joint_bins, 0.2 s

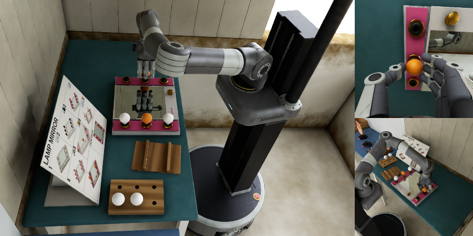R joints -14 74 -82 116 52 91 158, 410 -332 935, 0 0 -100, 23 97 0, 41, tips 0 -31 176, 30 27 178, 0 33 179, -30 28 178. Torso joints 813. Base. Camera 745 837 1923, -29 -62 -73, -94 31 11

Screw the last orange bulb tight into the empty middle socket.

127 133 125 129 130 133 151 77 128 125 128 128 131 128 128 131 128 128 131 128 128 128 128 128
